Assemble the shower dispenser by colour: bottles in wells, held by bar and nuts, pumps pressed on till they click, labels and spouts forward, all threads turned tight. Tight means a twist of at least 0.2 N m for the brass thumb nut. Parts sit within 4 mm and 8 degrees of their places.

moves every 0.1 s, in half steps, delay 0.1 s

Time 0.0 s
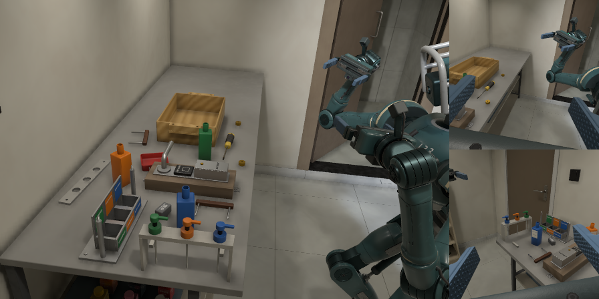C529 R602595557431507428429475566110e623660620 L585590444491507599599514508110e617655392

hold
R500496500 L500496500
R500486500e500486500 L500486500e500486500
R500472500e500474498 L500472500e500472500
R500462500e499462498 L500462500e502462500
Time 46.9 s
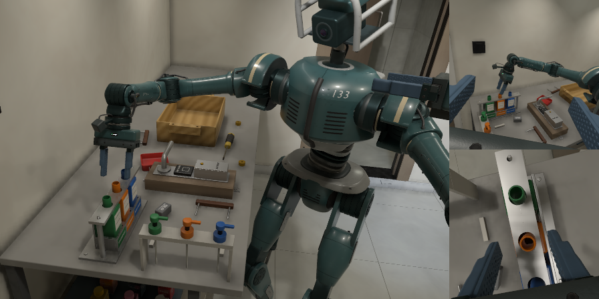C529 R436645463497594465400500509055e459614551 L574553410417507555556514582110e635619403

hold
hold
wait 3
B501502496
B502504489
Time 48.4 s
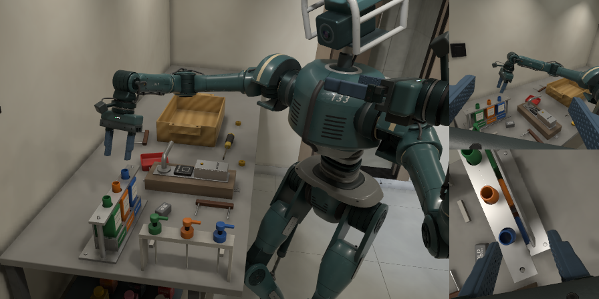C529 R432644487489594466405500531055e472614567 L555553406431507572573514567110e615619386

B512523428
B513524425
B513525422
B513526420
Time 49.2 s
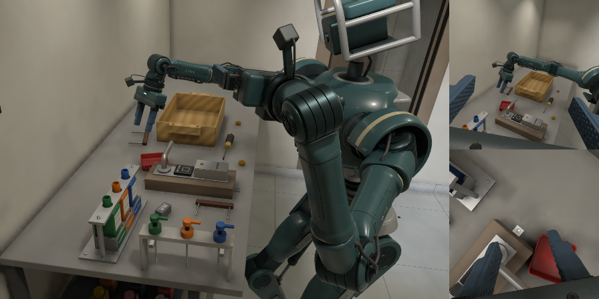C529 R442644542474594476432500573055e518614593 L510553411475507596596514524110e551619365

B514526419
B514525421
B512524425
B512523429
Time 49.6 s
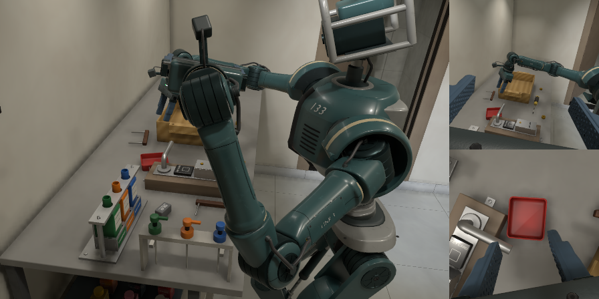C529 R454644562470594482449500586055e536614596 L493553420496507600599514503110e527619366

B511522432
B510520438
B509518444
B508516450
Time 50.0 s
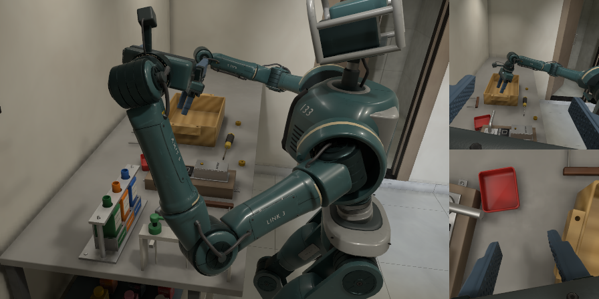C529 R469644579467594488467500594055e557614596 L480553432516507599598514484110e501619372

B507514457
B506512464
B504509472
B503507480
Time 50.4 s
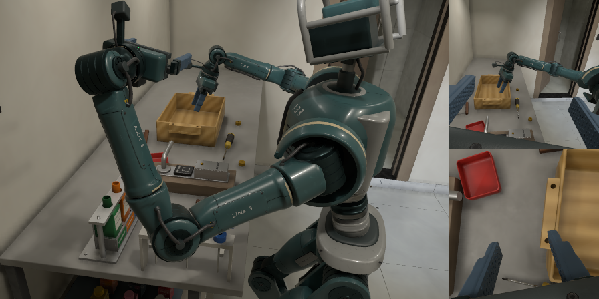C529 R481644588465594492479500598055e573614593 L472553441528507596595514471110e483619380

B502504488
hold
hold
hold
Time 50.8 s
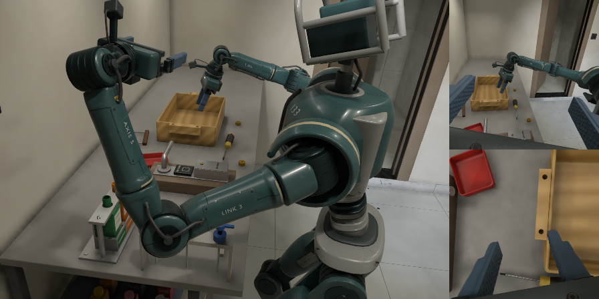C529 R483644590465594493481500598055e575614592 L470553443530507595594514469110e480619382

hold
hold
hold
R501500502500502500491
R509504514500508500500
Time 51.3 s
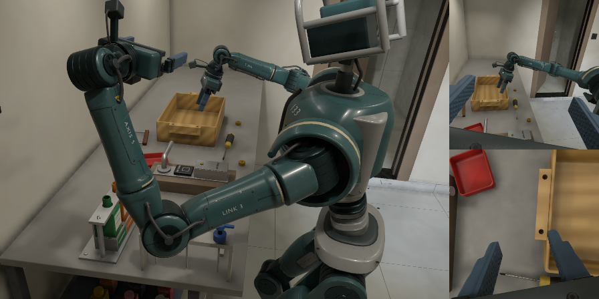C529 R483644590465594493482500598054e575614592 L471553442530507595594514469110e481619381

R519508531500516500500
R531510550500526500500
R541514563500534500500
R545516570500536500500
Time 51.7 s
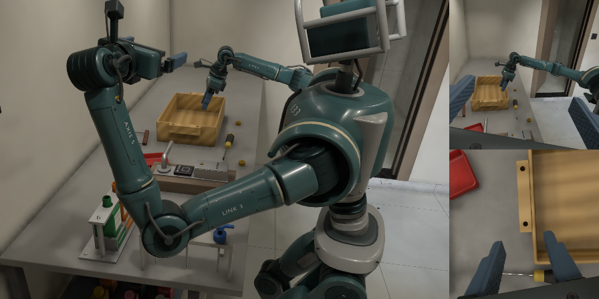C529 R488646598465594498496500600046e579613593 L471553442530507595594514469110e481619381

R547516570500536500500
R545516570500538500500
R545516570502538500500
R545514570502538500500
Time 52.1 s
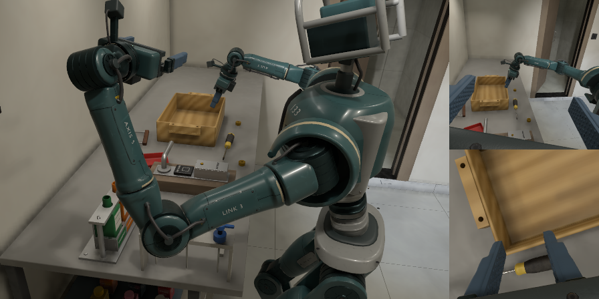C529 R499650615466594510528500596046e591611594 L471553442530507595594514469110e481619381

R547516572500538500500
R545516570500536500500
R545516570500536500500
R547514570502538500500
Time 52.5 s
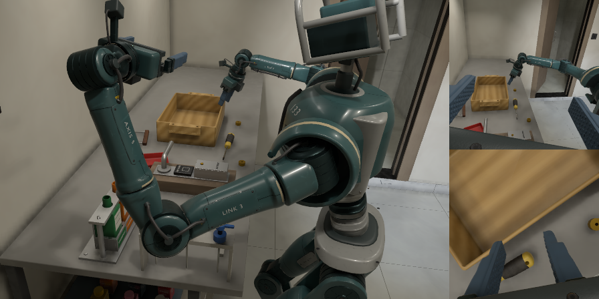C529 R508653628469594517550500587046e595610594 L471553442530507595594514469110e481619381

R548516569502538500500
R548516569500538500500
R546518568500536500500
R546532568500536500500
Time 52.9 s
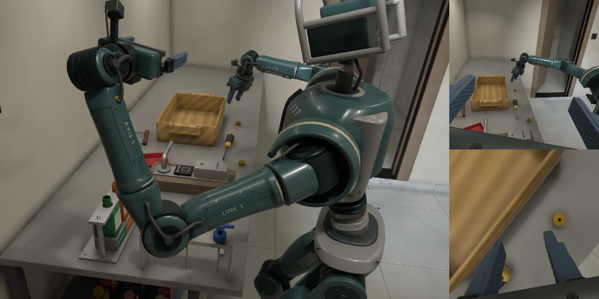C529 R518657643475593526573501569046e598609594 L471553442530507595594514469110e481619381

R543550561500534498500
R531568544502524499500
R518578527502514500500
R509568512500508500500
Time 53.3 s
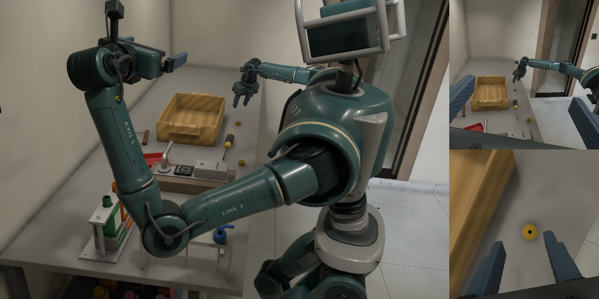C529 R526669655482593530585500552046e597611593 L471553442530507595594514469110e481619381

R503550503
R500526500
R500508500
hold
